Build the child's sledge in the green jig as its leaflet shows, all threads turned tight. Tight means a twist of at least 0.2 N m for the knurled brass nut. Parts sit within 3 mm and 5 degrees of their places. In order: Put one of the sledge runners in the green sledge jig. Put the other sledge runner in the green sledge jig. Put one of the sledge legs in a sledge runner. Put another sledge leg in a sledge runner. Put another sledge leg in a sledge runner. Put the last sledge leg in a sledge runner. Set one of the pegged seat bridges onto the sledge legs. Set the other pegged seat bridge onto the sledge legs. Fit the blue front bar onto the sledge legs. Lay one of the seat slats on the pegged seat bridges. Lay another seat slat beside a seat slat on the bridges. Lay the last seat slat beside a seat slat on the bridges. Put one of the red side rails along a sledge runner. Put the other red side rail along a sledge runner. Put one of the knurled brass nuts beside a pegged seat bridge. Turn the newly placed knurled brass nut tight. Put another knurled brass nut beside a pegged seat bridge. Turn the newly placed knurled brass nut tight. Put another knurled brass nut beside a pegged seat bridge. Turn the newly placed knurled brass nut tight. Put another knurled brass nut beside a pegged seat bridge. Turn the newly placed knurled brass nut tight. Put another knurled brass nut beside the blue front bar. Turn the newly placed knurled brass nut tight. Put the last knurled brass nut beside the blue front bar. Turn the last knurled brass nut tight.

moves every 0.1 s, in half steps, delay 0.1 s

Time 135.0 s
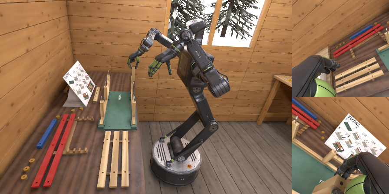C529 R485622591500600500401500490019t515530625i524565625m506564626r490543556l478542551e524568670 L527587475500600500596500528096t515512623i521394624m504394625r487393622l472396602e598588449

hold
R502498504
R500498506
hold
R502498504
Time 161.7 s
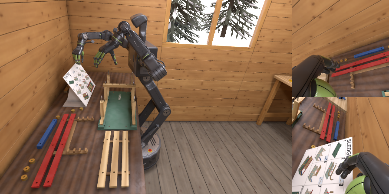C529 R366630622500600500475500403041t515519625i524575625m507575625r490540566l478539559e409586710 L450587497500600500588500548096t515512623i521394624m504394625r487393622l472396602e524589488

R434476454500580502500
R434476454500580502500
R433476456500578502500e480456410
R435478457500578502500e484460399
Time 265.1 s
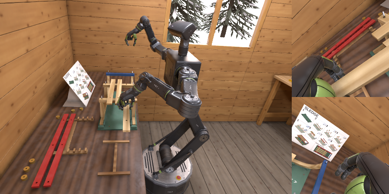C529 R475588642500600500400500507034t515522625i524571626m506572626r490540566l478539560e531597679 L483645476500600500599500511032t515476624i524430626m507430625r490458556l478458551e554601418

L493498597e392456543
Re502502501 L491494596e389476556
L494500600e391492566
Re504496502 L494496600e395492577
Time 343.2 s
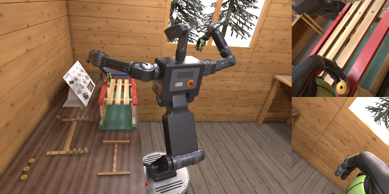C529 R624588640500600500480500598034t515522625i524571626m506572626r490540566l478539560e674597596 L428653585499600500404499527030t515476624i524431625m507430625r490460564l478461559e431592528

L504496498502388499500r500500502
L504496498502388499500
L504498498502390499500
L502496499504392500500
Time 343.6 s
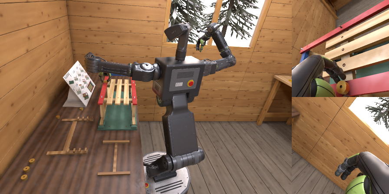C529 R624588640500600500480500598034t515522625i524571626m506572626r490540566l478539560e674597596 L428654585499600499415499448030t515476624i524431625m507430625r490460566l478461559e429594506

L503496501504402500500
L504496500503412501500
L504496500503418501500
L503496501503420501500
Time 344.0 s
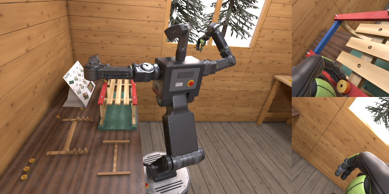C529 R624588640500600500480500598034t515522625i524571626m506572626r490540566l478539560e674597596 L429654585500600499471499404030t515476624i524431625m507430625r490460566l478461559e431598489

L503498501502422499500
L503498501502422499500
L501496502502418499500
L501496502502416499500
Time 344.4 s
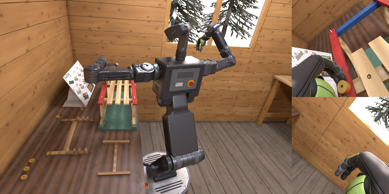C529 R624588640500600500480500598034t515522625i524571626m506572626r490540566l478539560e674597596 L429654585500600499528499404030t515476624i524431625m507430625r490460566l478461559e432600486

L499496503500410500500e489480554
L499498503500400500500
L499498503500392500500e487464598
L500500500500388500500
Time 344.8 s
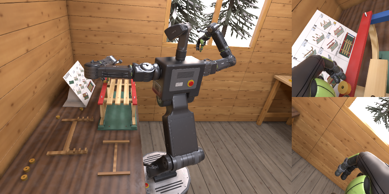C529 R624588640500600500480499598034t515522625i524571626m506572626r490540566l478539560e674597596 L429653585500600500581500442030t515476624i524431625m507430625r490460566l478461559e430596496

L500496500499388498500e503468614
L500498500499388498500t500498500i500501500m500501500
L499498498497388499500t500495500i500505500m500505500e515484599
L500500496497388499500t500495500
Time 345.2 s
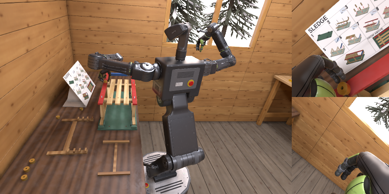C529 R624588640500600500480500598034t515522625i524571626m506572626r490540566l478539560e674597596 L428653586500600501598500519030t515476624i524431625m507430625r490460566l478461559e430590519

L500498496499416498500t500495500i500505500m500505500e517494564
L501498497499460498500t501500500i500505500m500505500
Lt501496499i499501499m500502499
Lt501491498i499503499m499504498r500500498l501499498
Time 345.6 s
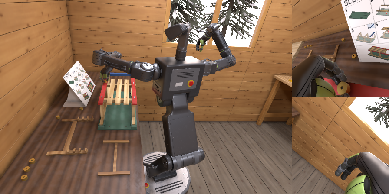C529 R624588640500600500480500598034t515522625i524571626m506572626r490540566l478539560e674597596 L428653586499600500571500570021t515472625i524437626m507435626r490460566l478461559e433589531

Lt501486496i499504498m499505497r500500497
Lt500489497i499503499m500504498l501499497
L501498497500510500500t500491498m500505499r500500497
L501498497500550500500i500504499r500500497l500500498
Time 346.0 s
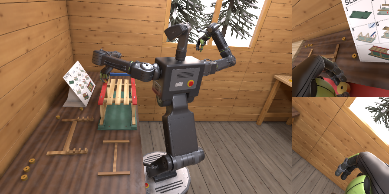C529 R624588640500600500480500598034t515522625i524571626m506572626r490540566l478539560e674597596 L428653586500600500571500570019t515470624i524437625m506435625r490460564l479460557e433589531

L501498497500590500500t499492498r500500497l500500498e487494443
L503498496500608500500m500505498r500500497l500500498
L503498496501612502500t499490497i499504499r500500497l500499498
L500498496501612502500t499489497i499505499m500506497l500499498
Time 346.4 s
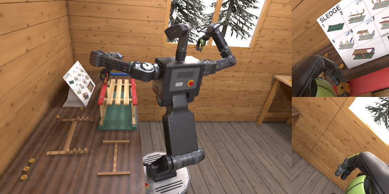C529 R624588640500600500480500598034t515522625i524571626m506572626r490540566l478539560e674597596 L428653586500600500597500523019t515470624i524437625m506436626r490460560l479460554e430589520

L500498496501612502500t499488497r500499498l500499498
L502498495501610502500l500499498
L502498495501606502500r500499499
L499498494500596500500m500507498r500499499
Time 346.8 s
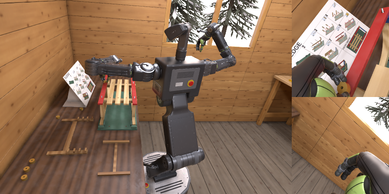C529 R624588640500600500480500598034t515522625i524571626m506572626r490540566l478539560e674597596 L429654586500600500583500444018t515470624i524437625m506435625r490459558l478459552e430595498

L497498495500588500500
L497500495500582500500
L497500495500578500500i499506498m499508497r499499499
L497500495500576500500
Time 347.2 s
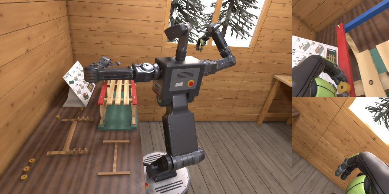C529 R624588640500600500480500598034t515522625i524571626m506572626r490540566l478539560e674597596 L429654585499600499530499405018t515469624i524437625m507435626r490459557l478458551e432599486

L497500495499578498500
L497500495499580498500
L497498495499582498500e491484542
L497498495499592498500
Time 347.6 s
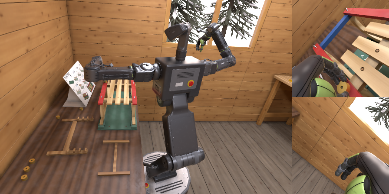C529 R624588640500600500480500598034t515522625i524571626m506572626r490540566l478539560e674597596 L429654585499600499473499404018t515469624i524437625m506435625r490458556l478458551e431599489

L498500496499602498500
L499500498499610498500e493480600
L499498498499612498500
L497498499498612501500
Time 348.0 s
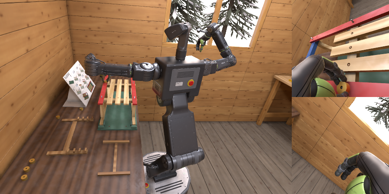C529 R624588640500600500480500598034t515522625i524571626m506572626r490540566l478539560e674597596 L428654585499600500416500446018t515469624i524437625m506435625r490458556l478458551e429595505

L500498500497612499500e514494613
L500498500498612501500e521486605
L500498500498612501500t499490497i499505499m500507497r500499500
L500498500498612501500t499496499i500502500m500503499e525488580
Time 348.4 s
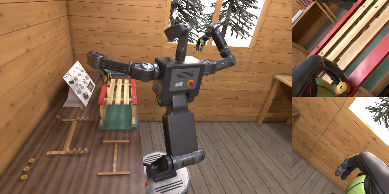C529 R624588640500600500480500598034t515522625i524571626m506572626r490540566l478539560e674597596 L428653585500600501403500526018t515469624i524437625m506435625r490458556l478458551e431593527

L501498502498612501500t500501500i500499500m500499500r500501500
L501498502498578501500t500502500i500497500m500497500r500501500
L502498499498534501500t500504500i500495500m500495500
L501498497500508500500t500506500i500494500m500495500r500501502l500501502
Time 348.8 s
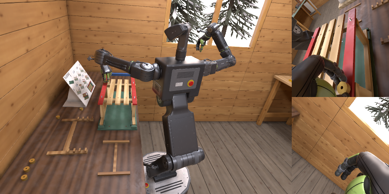C529 R624588640500600500480500598034t515522625i524571626m506572626r490540566l478539560e674597596 L428653585500600500445500584022t515471625i524436625m506434625r490458556l478458551e435591539

Li500496500m500497500r500501506l500501503
Lt500502500l501503504
L501498497501466502500m500501500l501501505
L501500497501422502500r500500502e489506476
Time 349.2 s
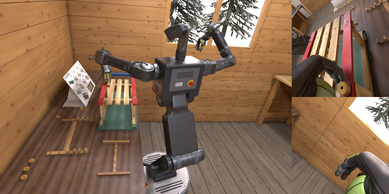C529 R624588640500600500480500598034t515522625i524571626m506572626r490540566l478539560e674597596 L428653585500600500449500586032t515477625i524431625m506429625r490459561l478460554e435591539

L499500494502396499500r500500502l500500503
L499498494501388497500r500500502e479504436
L501498493501388497500r500500502l500500502
L503496496502386499500r500500502
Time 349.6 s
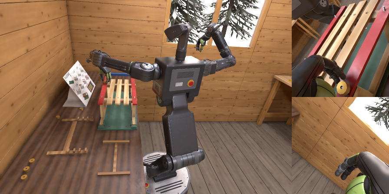C529 R624588640500600500480500598034t515522625i524571626m506572626r490540566l478539560e674598596 L428654585500600500406500535031t515476625i524431625m506430625r490459564l478461558e432592530

L503496496502388499500
L504496498502388499500e494506389
L504496498502388499500
L504496498503390501500
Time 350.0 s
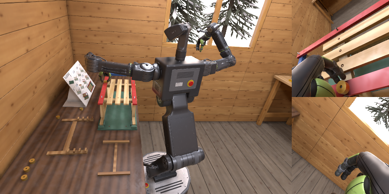C529 R624588640500600500480500598034t515522625i524571626m506572626r490540566l478539560e674597596 L428654585500600499411499455031t515476625i524431625m506430625r490459566l478461560e429594509

L504498498504398500500
L503496501504408500500
L503496501502416499500
L503496501502420499500
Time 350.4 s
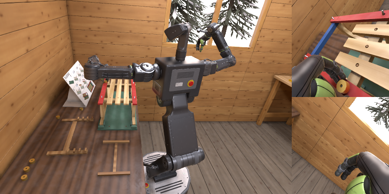C529 R624588640500600500480500598034t515522625i524571626m506572626r490540566l478539560e674598596 L428654584500600499465499406031t515476625i524431625m506430625r490459566l478461560e431598490

L503498501502422499500
L504498500502422499500
L503498501500420500500
L501496502501418502500
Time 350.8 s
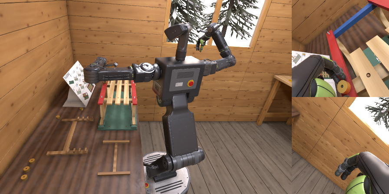C529 R624588640500600500480500598034t515522625i524571626m506572626r490540566l478539560e674598596 L429654585501600499522499403031t515476625i524431625m506430625r490459566l478461560e432600485

L499496503501412502500
L499498503502404499500
L501498502502396499500e487468589
L501498502500390500500
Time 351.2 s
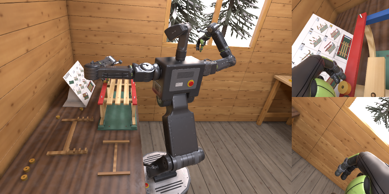C529 R624588640500600500480500598034t515522625i524571626m506572626r490540566l478539560e674597596 L429654585500600500576500436031t515476625i524431625m506430625r490459566l478461560e430597494

L498498501499388498500
L500500500499388498500e508472614
L499498498497386499500t500494500i500504500m500505500
L499496498497386499500
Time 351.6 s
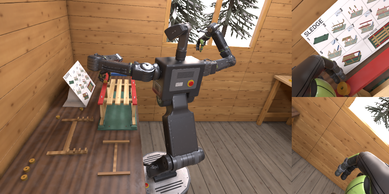C529 R624588640500600500480500598034t515522625i524571626m506572626r490540566l478539560e674597596 L428654586500600501599500511031t515476625i524431625m506430625r490459566l478461560e430591516

L501500497498400496500t500494500i500504500m500505500e519492576
L501498497499442498500t501500500i500505500m500505500
Lt500501500m500501500
Lt500497499i499500500m500503499
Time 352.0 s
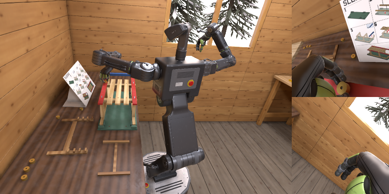C529 R624588640500600500480500598034t515522625i524571626m506572626r490540566l478539560e674597596 L428653586500600501571500570021t515471625i524436625m506434626r490459566l478461560e433589531

L501498497499500498500t501491498i499501499m500504498r500500499l501500498
Lt501486496i499503498m500506497r500500497
Lm500507497l501500497
L501498497500514500500t501487497i499504499r500500497
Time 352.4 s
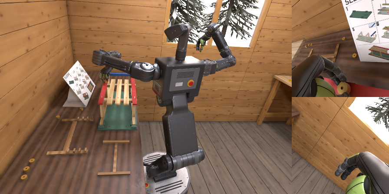C529 R624588640500600500480500598034t515522625i524571626m506572626r490540566l478539560e674597596 L428653586500600500571500571019t515470624i523437625m506435626r490459565l479461558e433589531

L501498497501554502500m500508497r500500497l501500498
L501498497501592502500t500488497l500500498
L503498496500610500500i500505499r500500497l500500498e484500417
L500498496500612500500
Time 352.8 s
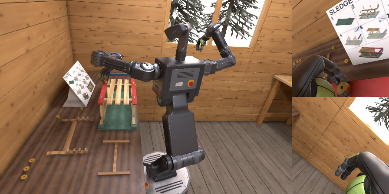C529 R624588640500600500480500598034t515522625i524571626m506572626r490540566l478539560e674597596 L428653586500600500591500541018t516469624i523437625m506435625r490460561l479460556e431589525

L500498496501612502500r500499497l500499498
L500498496501612502500
L500498496501610502500
L500500496501604502500t498488496r500499498l500499498
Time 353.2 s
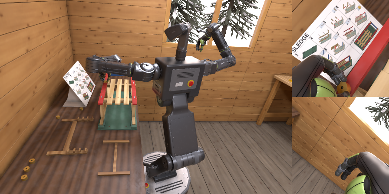C529 R624588640500600500480500598034t515522625i524571626m506572626r490540566l478539560e674597596 L429654586500600500592499461018t517469624i524437625m507435625r490459558l479460553e429593503

L500500496501594502500
L499500494500588500500
L499500494499582498500t498489497r499499499
L497500495499578498500
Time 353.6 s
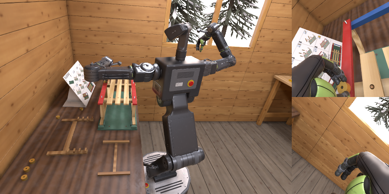C529 R624588640500600500480500598034t515522625i524571626m506572626r490540566l478539560e674597596 L429654585499600499543500410018t516469624i524437625m507435626r490458556l478459551e432599487

L497500495500576500500
L497500495502578499500
L497500495499580498500
L498500496499582498500
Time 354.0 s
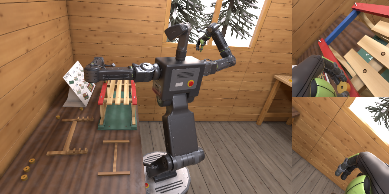C529 R624588640500600500480500598034t515522625i524571626m506572626r490540566l478539560e674597596 L429654585499600500486500401018t516469624i524437625m507435626r490458556l478459551e432599487

L498500496499592498500e490478565
L498500496499604498500
L498498496497612499500
L499500498497612499500
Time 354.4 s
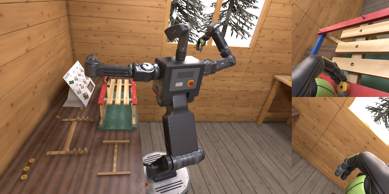C529 R624588640500600500480500598034t515522625i524571626m506572626r490540566l478539560e674597596 L428654585499600500427499431018t515469624i524437625m507435626r490458556l478459551e429595500

L499500498499612498500
L500498500500612500500e515488610
L500498500498614501500
L500498500498612501500t500491498i499504499m499507498e526484593
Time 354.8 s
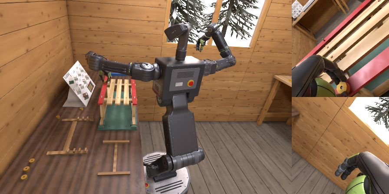C529 R624588640500600500480500598034t515522625i524571626m506572626r490540566l478539560e674598596 L428654585500600501400500507018t515469624i524437625m507435625r490458556l478459551e430593523

L500498500498612501500t500496499i500501500m500503499
L501498502499610503500t500501500i500499500m500499500
L502498499498576501500t500502500i500497500m501497500
L502498499498530501500t499504500i500495500m500495500
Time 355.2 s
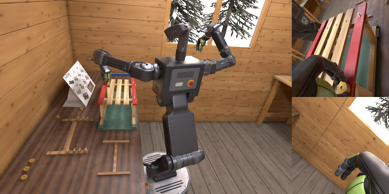C529 R624588640500600500480500598034t515522625i524571626m506572626r490540566l478539560e674597596 L428653585500600501438499578019t516470624i524437625m506434626r490458556l478459551e435591538

Lt499504500m500495500
Lm500497500
Lt500502500r500500503l500501502
Li500499500m500501500r500501504l501502505
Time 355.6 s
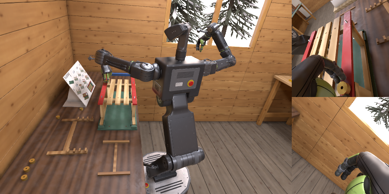C529 R624588640500600500480500598034t515522625i524571626m506572626r490540566l478539560e674597596 L428653585500600500449500586029t515474624i524432625m507429626r490458556l478459551e435591539

Lt500501500i500499500r501503504l500501504
L502500499t500501500i500499500r500501505
Ll500500502
Lr500500504
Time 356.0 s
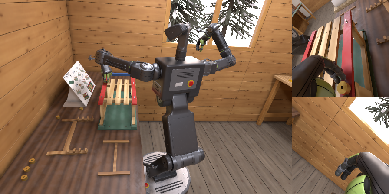C529 R624588640500600500480500598034t515522625i524571626m506572626r490540566l478539560e674597596 L428654586500600500448500586030t515475624i524431625m507430626r490460561l478460555e435591539

Lr500500502
Lr500500502l501500502
L501498497500484500500r500500502
L502498495502442499500e491502484
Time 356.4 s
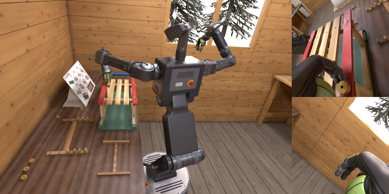C529 R624588640500600500480500598034t515522625i524571626m506572626r490540566l478539560e674597596 L428654586500600500447500585030t515476624i524431625m507430626r490460565l478460558e435591540

L501498493502404499500l500500501
L499498494502390499500l500501501
L499498494502386499500e476506427
L500498496502386499500
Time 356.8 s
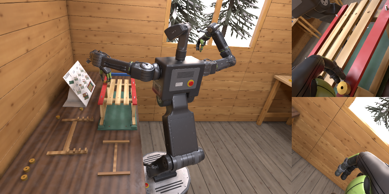C529 R624588640500600500480500598034t515522625i524571626m506572626r490540566l478539560e674597596 L428654585499600500406499533030t515476624i524431625m507430626r490460566l478461559e432593532

L503496496502388499500
L504496498502388499500e491508391
L504496498502388499500
L504498498502390499500
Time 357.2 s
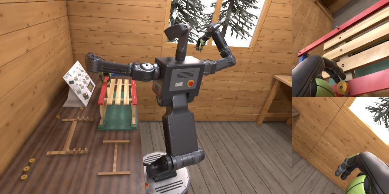C529 R624588640500600500480500598034t515522625i524571626m506572626r490540566l478539560e674597596 L428654585499600499412499453030t515476624i524431625m507430626r490460566l478461560e429594511

L504498498504396498500
L502496499504406500500
L502496499503416501500
L503496501503420501500
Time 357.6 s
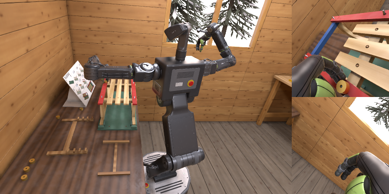C529 R624588640500600500480500598034t515522625i524571626m506572626r490540566l478539560e674597596 L429654585500600499466499406030t515476624i524431625m507430626r490460566l478461560e431598491

L504496503502422499500
L503498501502422499500
L503498501502420499500
L503498501502418499500
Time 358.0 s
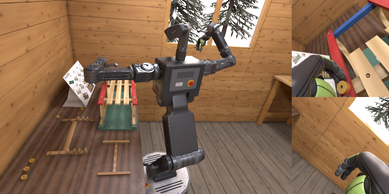C529 R624588640500600500480500598034t515522625i524571626m506572626r490540566l478539560e674597596 L429654585500600500523500403030t515476624i524431625m507430626r490460566l478461560e432600486

L501496502500418500500
L498496501500408500500
L499498503500400500500e487470580
L499498503500392500500
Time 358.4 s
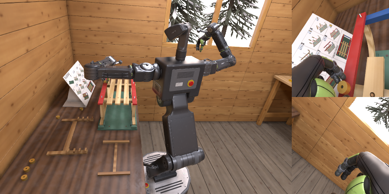C529 R624588640500600500480500598034t515522625i524571626m506572626r490540566l478539560e674597596 L429654585501600500577500436030t515476624i524431625m507430626r490460566l478461560e431598492

L498496501500388500500
L500500500499386498500e503472614
L500500500499388498500t500497500i500502500m500503500
L499498498497388499500t500495500i500505500m500506500e517486602
